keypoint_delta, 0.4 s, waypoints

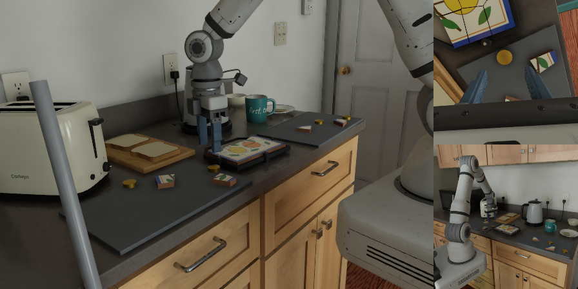R -28 271 820, 0 100 1, 48 0 -88, 58. Base. Camera 351, -1 32 95, 100 4 0

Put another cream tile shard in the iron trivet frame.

R400524438522501506478500490 B500500500
